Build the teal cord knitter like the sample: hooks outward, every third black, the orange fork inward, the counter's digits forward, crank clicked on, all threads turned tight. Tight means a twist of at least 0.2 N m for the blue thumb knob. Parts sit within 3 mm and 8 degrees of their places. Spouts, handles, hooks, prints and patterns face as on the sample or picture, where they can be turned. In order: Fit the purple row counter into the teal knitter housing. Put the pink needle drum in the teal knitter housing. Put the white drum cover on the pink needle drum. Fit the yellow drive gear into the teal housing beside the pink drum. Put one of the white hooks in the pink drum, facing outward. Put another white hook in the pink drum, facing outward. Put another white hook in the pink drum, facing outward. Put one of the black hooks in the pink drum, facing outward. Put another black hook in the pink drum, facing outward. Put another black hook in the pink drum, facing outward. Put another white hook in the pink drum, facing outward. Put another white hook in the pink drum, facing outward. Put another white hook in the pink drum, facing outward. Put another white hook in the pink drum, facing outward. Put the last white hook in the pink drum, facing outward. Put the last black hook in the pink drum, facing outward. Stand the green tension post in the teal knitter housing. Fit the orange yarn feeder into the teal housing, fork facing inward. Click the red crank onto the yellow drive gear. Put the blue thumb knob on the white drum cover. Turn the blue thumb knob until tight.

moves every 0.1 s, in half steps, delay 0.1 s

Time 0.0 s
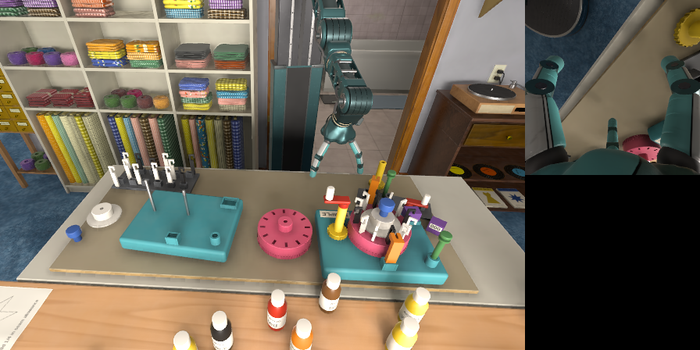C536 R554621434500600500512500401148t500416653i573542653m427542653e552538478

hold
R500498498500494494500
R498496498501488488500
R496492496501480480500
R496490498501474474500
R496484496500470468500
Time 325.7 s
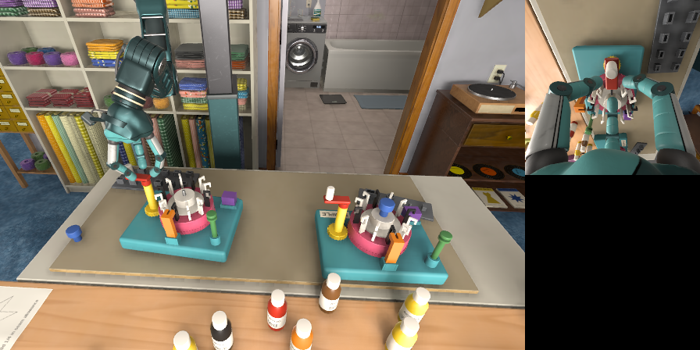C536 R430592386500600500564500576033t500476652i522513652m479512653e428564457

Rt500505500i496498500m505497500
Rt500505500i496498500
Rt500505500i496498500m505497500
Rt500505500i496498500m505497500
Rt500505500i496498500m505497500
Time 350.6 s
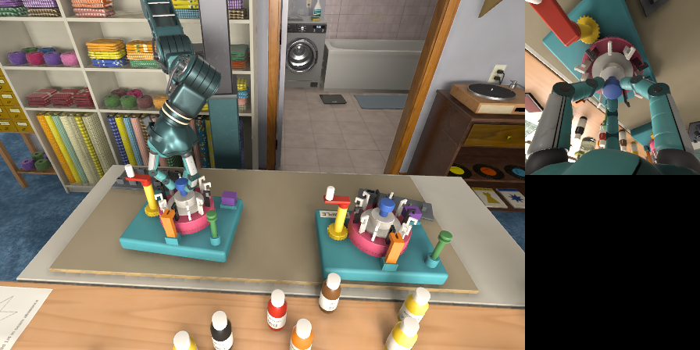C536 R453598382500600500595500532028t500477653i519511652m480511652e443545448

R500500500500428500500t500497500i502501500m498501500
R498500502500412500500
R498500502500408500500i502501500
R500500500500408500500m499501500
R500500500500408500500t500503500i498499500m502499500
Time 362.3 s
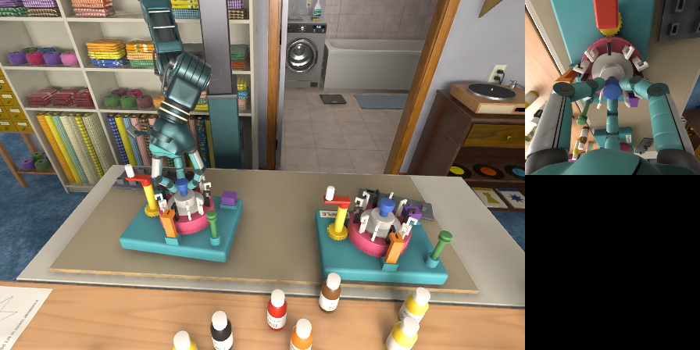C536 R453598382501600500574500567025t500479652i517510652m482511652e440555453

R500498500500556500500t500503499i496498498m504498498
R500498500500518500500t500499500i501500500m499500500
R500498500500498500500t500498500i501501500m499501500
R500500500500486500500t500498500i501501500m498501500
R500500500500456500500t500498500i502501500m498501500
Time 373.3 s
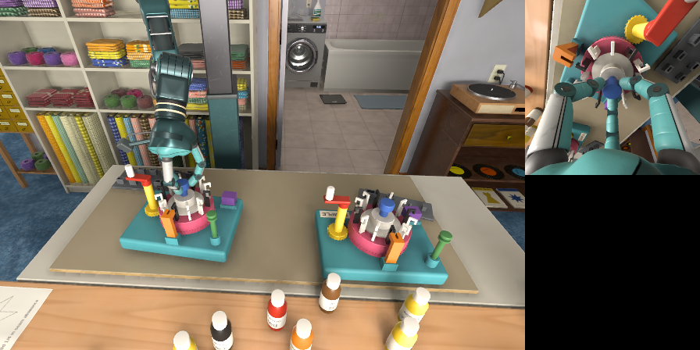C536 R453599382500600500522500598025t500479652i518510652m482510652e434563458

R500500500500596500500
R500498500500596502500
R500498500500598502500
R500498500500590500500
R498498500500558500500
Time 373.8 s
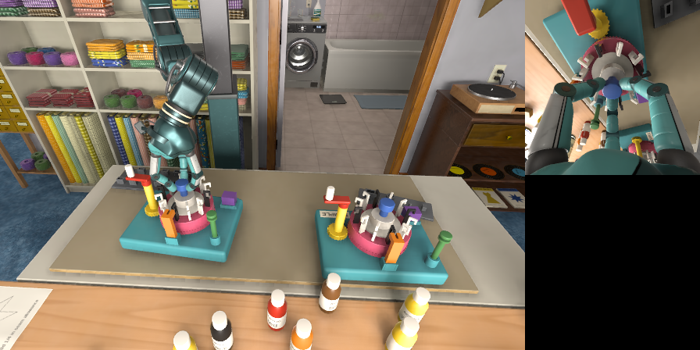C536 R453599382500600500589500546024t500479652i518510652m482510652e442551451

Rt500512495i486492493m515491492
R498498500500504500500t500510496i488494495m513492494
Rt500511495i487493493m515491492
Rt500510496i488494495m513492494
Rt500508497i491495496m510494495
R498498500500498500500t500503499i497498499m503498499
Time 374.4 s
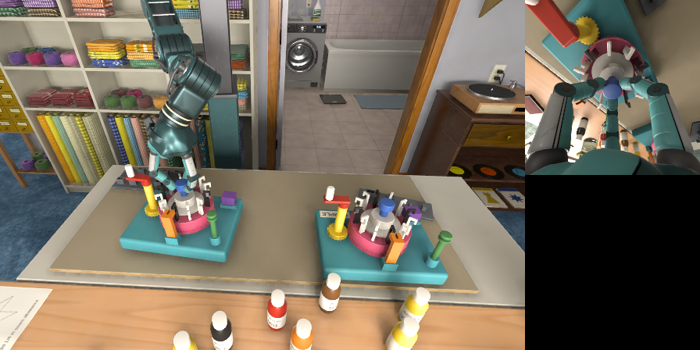C536 R453598382500600500595500530025t500479652i518510652m482510652e443544447

R500500500500496500500t500499500i501500500m499500500
R500500500500492500500t500499500
R500500500500486500500t500498500i501501500m499501500
R500500500500458500500t500498500i502501500m498501500
R500500500500428500500t500496500i503502500m497502500
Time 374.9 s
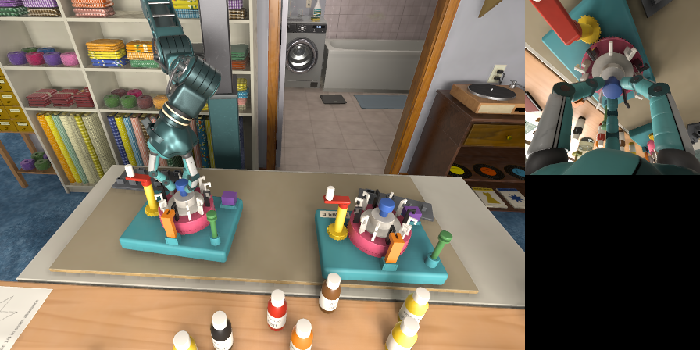C536 R453598381500600500594500535029t500477653i520511653m480511653e443545448

R500500502500412500500i503502499
R500500502500408500500i502501500
R498500502500408500500
R498500502500408500500t500504499i498499500m503498499
R500500500500408498500t500506500i496497500m505497500
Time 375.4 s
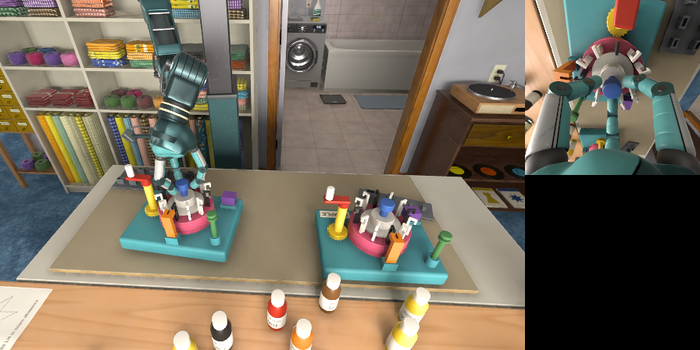C536 R453598382499600500545500589037t500473653i523513652m477513653e437559456

R500500500500414498500
R498500500498444500500t500505500i496498500m504497500
R500500500500480500500t500501500i495497500m501499500
R500500502500532500500t500505498i494497498m507496497
R500502502500574500500t500510495i489494494m513493493
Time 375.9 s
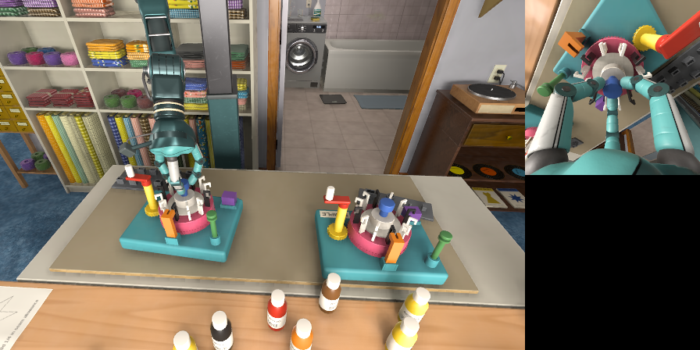C536 R453598381500600500489500599027t500478653i520511653m481511653e432564458

R500502500500594500500t500514493i485491491m518490490
R500500500500596500500t500515493i484491491m518489490
R500500500500596500500i484491491
R500500500500596500500
R500500500500598500500
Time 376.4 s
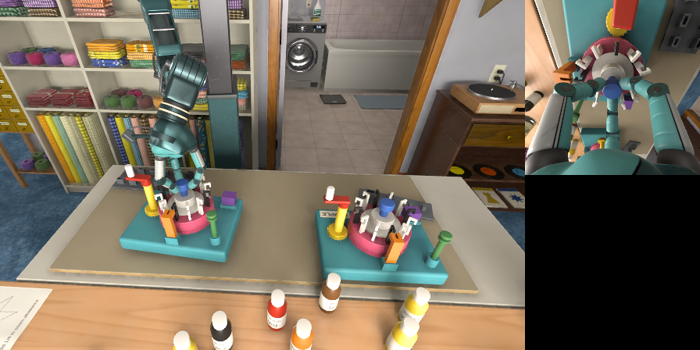C536 R453599381500600500561500579025t500479652i518510652m482510652e439557455

R500498500500590502500t500511496i488493494m514492493
R500498500500556502500t500504499i496498498m505497498
Rt500499500i501500500m499500500
R500500500500498498500m499501500
R500500500500486498500t500498500i501501500m498501500
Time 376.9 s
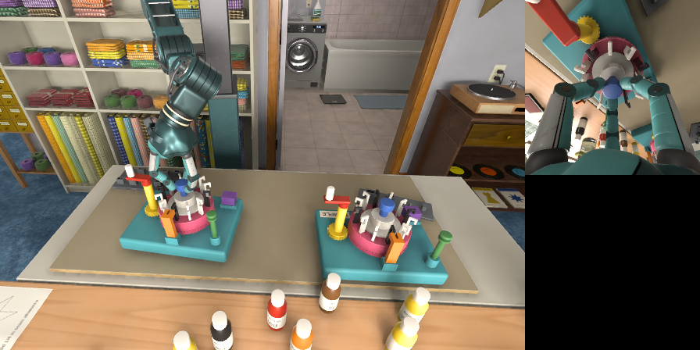C536 R453598381499600500595501531027t500478653i519511652m482511653e443544448

R500500500500456500500t500498500i502501500m498501500
R500500500500426500500t500497500i503502500m497502500
R500500502500412500500m498501500
R498500502500410500500m498501500
R498500502500408500500t500499500
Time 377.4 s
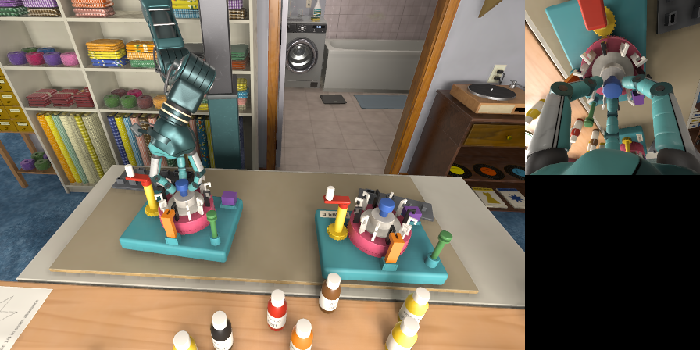C536 R453598381500600500572500570034t500474653i522513652m478513653e440555453

R500500500500408500500t500503500i498499500m503498500
R500500500500408500500t500506500i496498500m505497500
R500500500500414500500
R498500500498442500500t500501500i496498500m505497500
R498500502500480500500t500502499i499500500m501499499
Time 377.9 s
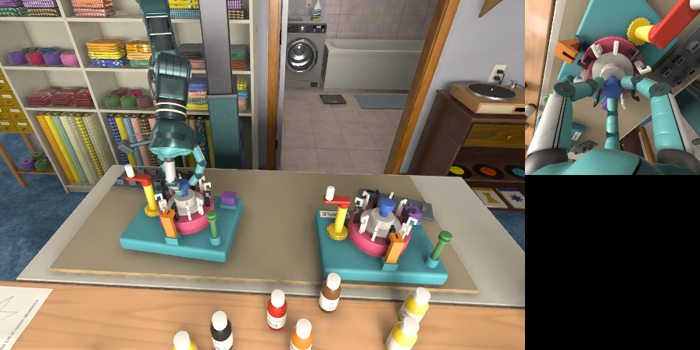C536 R453598381499600500499500600028t500478653i520512652m481511653e433563458

R500500502500532500500t500507497i493496497m508495496
R500502500500574500500t500513494i487493493m514492492
R500500500500594500500t500512495i488493494
R500500500500596500500t500512495i488493494m514492493
R500500500500596500500t500513494i487492493m515491492
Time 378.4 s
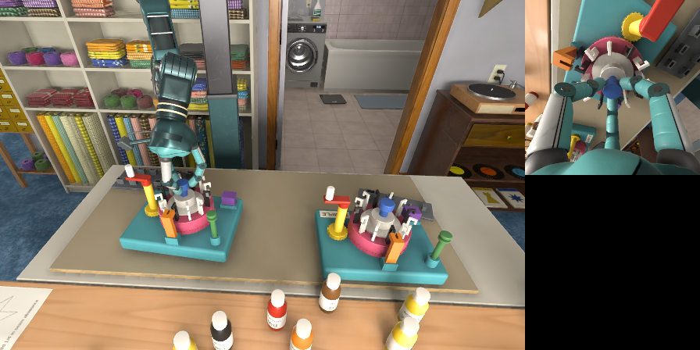C536 R453599381500600500530500595025t500479652i518511652m482510652e436561457

R500498500500596500500t500514494i485491492m517490491
R500498500500598500500t500515494i484491492
R500498500500590500500t500511495i488493494m513492493
R500498502500556500500t500504498i496498498m505497498
Rt500499500i501500500m499500500
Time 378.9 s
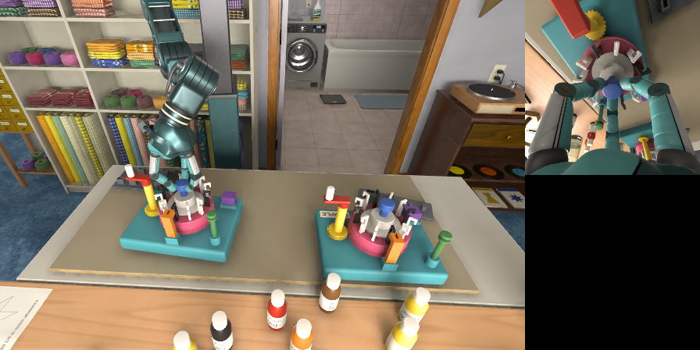C536 R453599381500600500592500540025t500479652i518511652m482510652e442547449

R500498502500498500500t500499500i501501500m499501500
R500500500500486500500t500498500i501501500m498501500
R500500500500456500500t500498500i502501500m498501500
R500500500500426500500t500497500i502501500m498501500
R498500502500412500500i502501500
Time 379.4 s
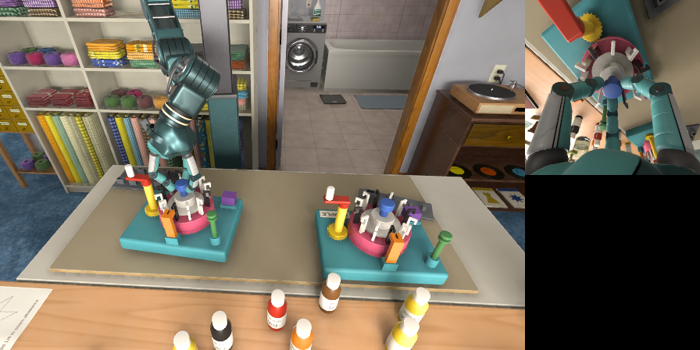C536 R453598381500600500590500544030t500476653i521512652m480512652e442548449

R498500502500410500500m498501500
R500500502500408500500t500499500
R500500500500408500500t500503500i498499501m503498500
R498500500500408500500t500505500i497498501m505497500
R498500500500414500500t500505500i496498500
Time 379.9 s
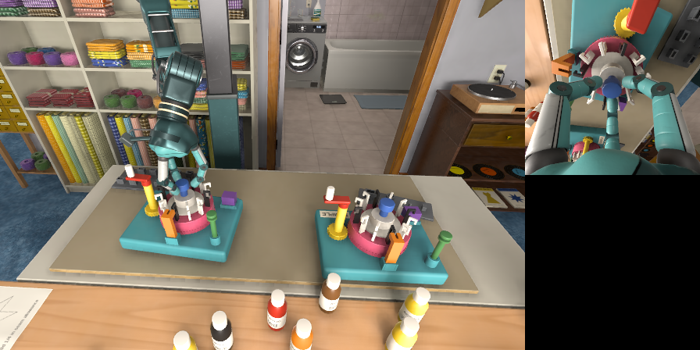C536 R453598382499600500530500595034t500474653i522513652m478513653e436561457

R498500500498444498500t500501500i495497500m505497500
R500500500500480498500i495497500m501500500
R500500502500532500500t500506498i493496497m507496497
R500502500500572500500t500512495i487493493m514492492
R502502500500592500500
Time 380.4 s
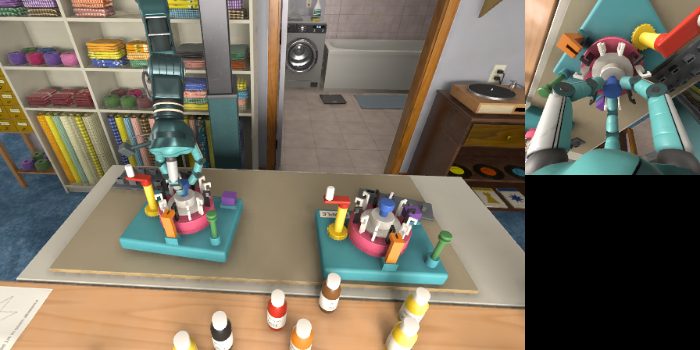C536 R453598382500600500498500600027t500477653i518511653m481511653e433563458

R502500500500598500500t500512495i486492492m516491492
R500500500500598502500t500513494i484491491m517490491
R500500500500598502500t500514494i483490490m518490490
R500500500500598500500
R500498500500590500500
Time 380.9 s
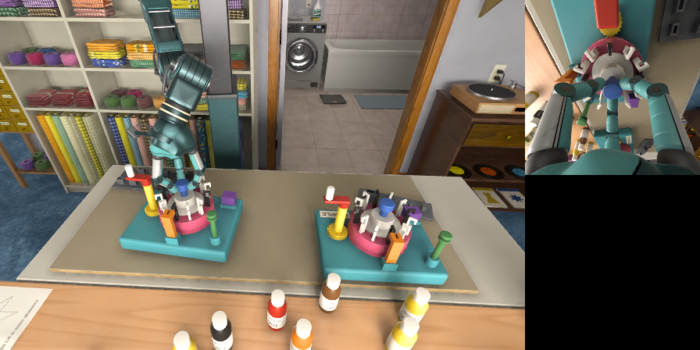C536 R453599382500600500574500567025t500479652i518510652m482510652e440554453

R500498500500558500500m518490490
Rt500512495i486492493m516491492
Rt500510496i488494494m513493494
hold
Rt500507497i491495496m510495495
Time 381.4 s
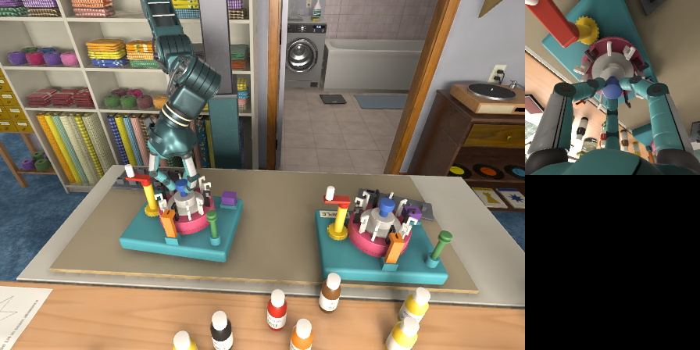C536 R453599382500600500595500530025t500479652i518510652m482510652e443544448

R500500500500498500500t500503499i497498499m504498499
R500500500500496500500t500499500i501500500m499500500
R500500500500492500500t500499500
R500500500500486500500t500498500i501501500m499501500
R500500500500458500500t500498500i502501500m498501500
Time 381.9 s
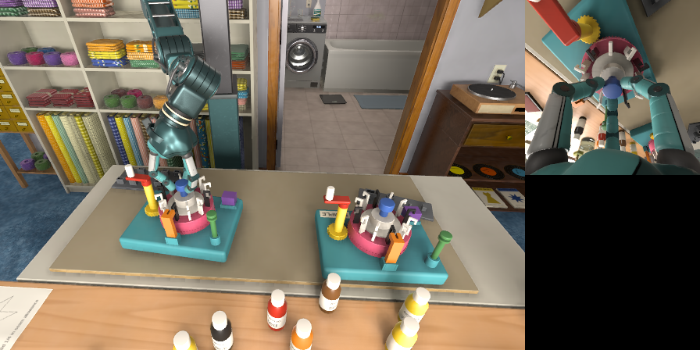C536 R453598381500600500594500534029t500477653i520511653m480511653e443545448

R500500502500428500500t500497500i503502500m497502500
R498500502500412500500
R498500502500408500500
R500500500500408500500
R500500500500410500500t500503500i497498500m504498500
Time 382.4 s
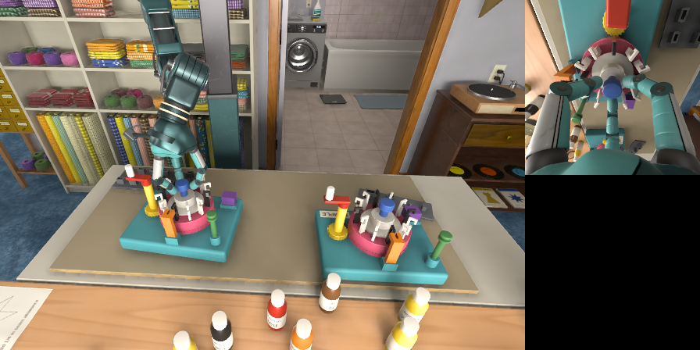C536 R453599382500600500552500585035t500474653i523513653m477513653e439557455

R498500500500410500500t500505500i495497500m505497500
R498500502500414500500t500505500m505497500
R498500500500442500500t500505500i495497500m506497500
R500500500500480500500t500503499i496498498m505497498
R500500502500532500500t500508496i489494494m511493494
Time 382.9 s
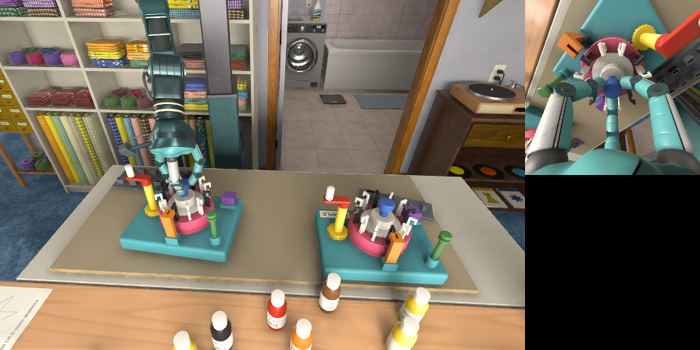C536 R453598381500600500489500599027t500478653i519511654m481511654e432564458

R500502502500572500500t500513493i483490490m518490489
R500500500500592500500t500515493i482490490m519489489
R500500500500596500500
R500500500500598500500
R500498500500598500500
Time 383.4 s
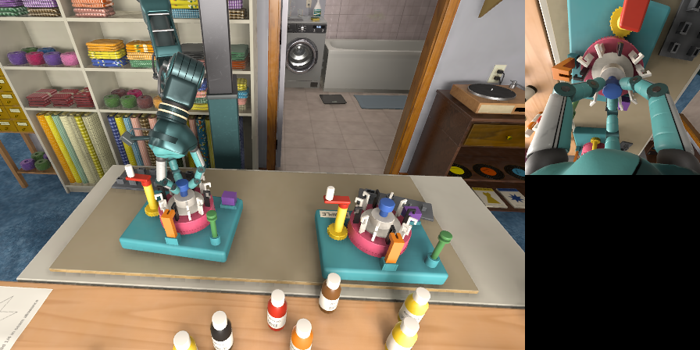C536 R453599382500600500554500584025t500479652i518510652m482510653e437560456

R500498500500598502500
R500498500500590502500t500510496i487492494m514492493
R500498500500556500500t500504499i495497498m505497498
R500498500500518500500t500499500i501500500m499500500
R500500500500496500500t500499500m499501500
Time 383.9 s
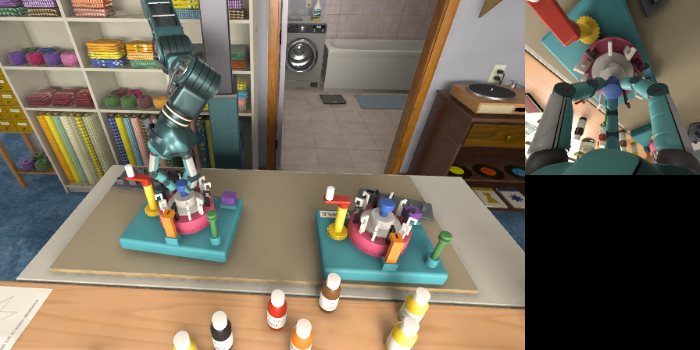C536 R453599381500600500595500531026t500478653i519511653m482510653e443544448

R500500500500486500500t500498500i501501500m499501500
R500500500500458500500t500498500i502501500m498501500
R500500500500428500500t500497499i503502499m497502499
R498502502500412500500
R498500502500408498500t500499500i502501500m497502500
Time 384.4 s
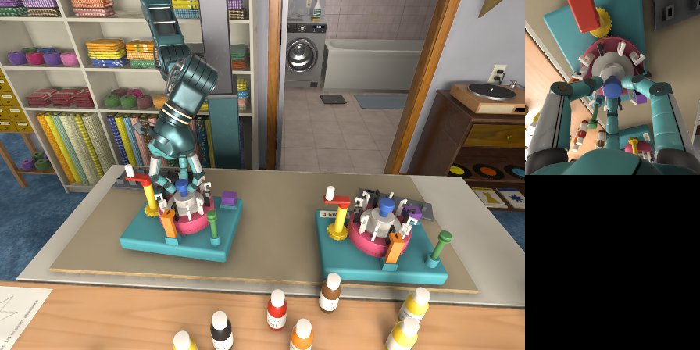C536 R453599381499600500577500563033t500475652i522512652m479512653e441551451

R500500502500408498500t500499500
R500500502498408500500t500501500i499499500m502499500
R498500500498408500500t500504500i496498500m505497500
R498500500500414500500
R498500500500442500500t500504500i496498500m505497500
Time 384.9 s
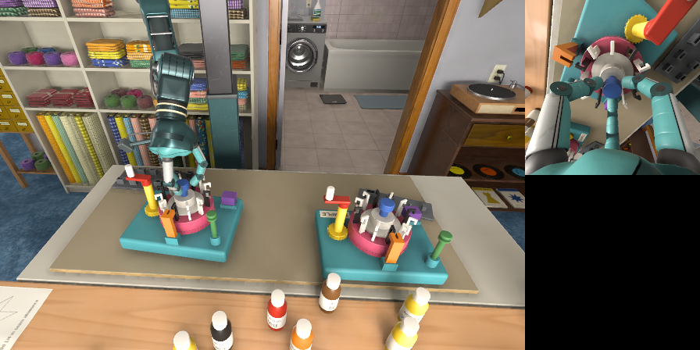C536 R453599381500600500506500600031t500476652i521512652m480512653e434563458

R500500500500480500500t500501500i496498500m505497500
R500500500500532500500t500501499i498499499m503498498
R500500502500574500500t500506497i492496496m509495495
R500502500500594500500t500511496i487492493m514492492
R500500500500596500500t500513495i485491492m516490491
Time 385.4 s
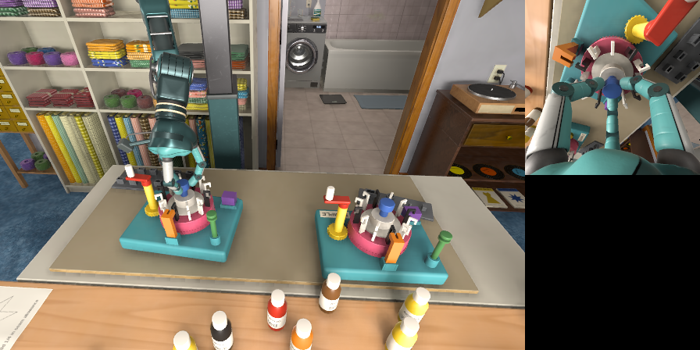C536 R453599382500600500522500598026t500478652i518511652m482510652e434563458

R500498500500596500500t500513495i484491492m517490491
R500500500500598500500
R500500500500598500500
R500498500500590502500t500509496i488493494m513492493
R500498500500556502500t500503499i496498498m505497498
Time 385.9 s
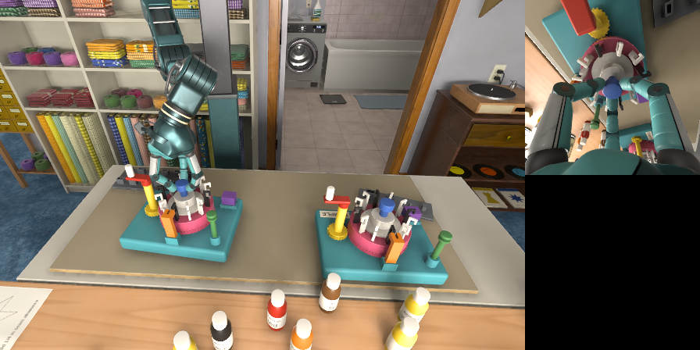C536 R453599382500600500589500546025t500479652i518510652m482510652e441551451

R500498500500518500500t500499500i501500500m499500500
R500498500500496498500t500499500m499501500
R498500502500486500500t500498500i501501500m498501500
R500500500500458500500t500498500i502501500m498501500
R502502500500428500500
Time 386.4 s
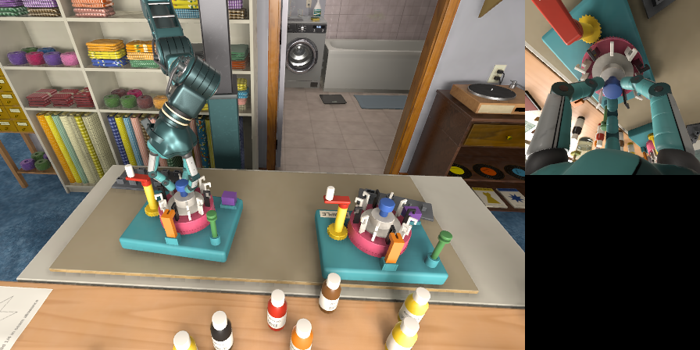C536 R453598382499600500592501538030t500476652i520512652m480512653e443545448

R500502502500410500500m498501500
R498500502500408500500t500499500i501501500m498501500
R498498502500408500500t500499500m498501500
R500500500500408500500t500502500i498499500m503498500
R498500500500410500500t500504500i496498500m504497500
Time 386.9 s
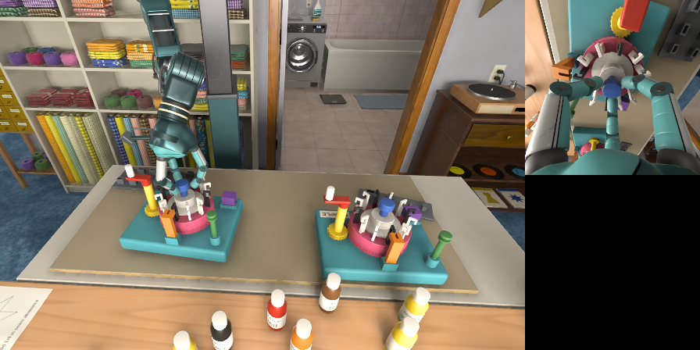C536 R453599382499600500537500593034t500475652i522513652m478513653e437559456

R498500500500416500500
R498500500500442500500t500502500i496498500m505497500
R500500500500480498500i498499499m503498498
R500500502500532498500t500507497i491495496m510494495
R500502500500572500500t500512495i485491492m516491491
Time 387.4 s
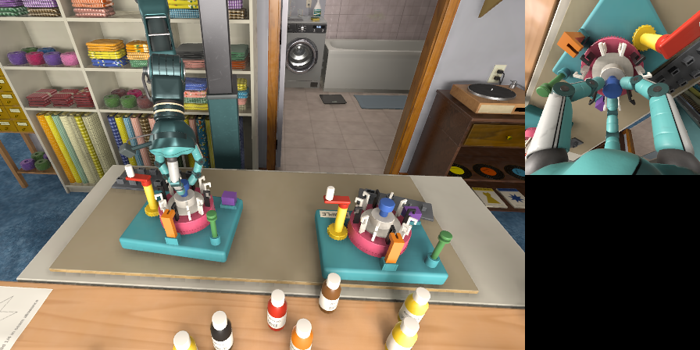C536 R453599382500600500492500600027t500477652i519511652m481511653e432564458

R500500500500592500500
R500500500500596500500t500512495i485491492m517490491
R500500500500598502500t500513494i484491491
R500498500500598502500
R500500500500598500500
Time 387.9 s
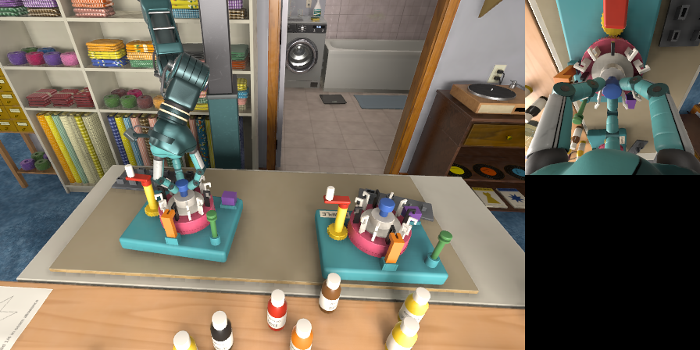C536 R453599382500600500568500574025t500479652i518510652m482510652e439557455

R500498500500590500500
R500498500500558502500
hold
R500498500500504500500
hold
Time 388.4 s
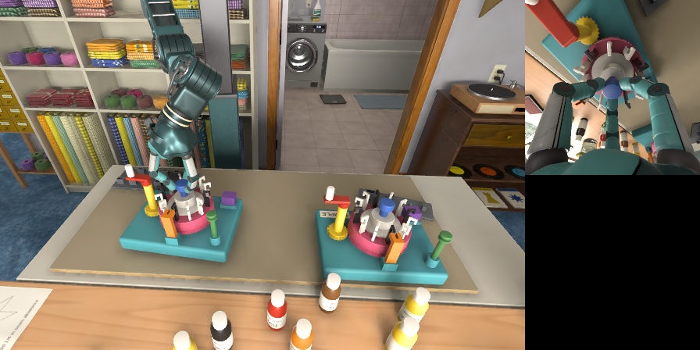C536 R453599382499600500595501530025t500479652i518510651m482510652e443544448

hold
R500498500500498500500t500509496i488493494m513492493
R500498500500496500500t500503499i496498498m505497498
R500498500500494500500t500499500i501500500m499500500
R500498500500486500500t500499500m499501500
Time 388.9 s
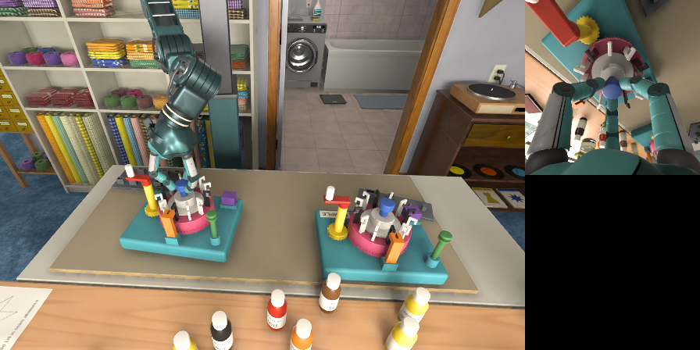C536 R453599382499600500595501532026t500478652i518511652m482511652e443544448

R500500500500458500500t500498500i501501500m498501500
R500500500500428498500t500498500i502501500m498501500
R500500502500412500500t500498500m498501500
R498500502500408500500
R498502502500408500500i501501500m498501500
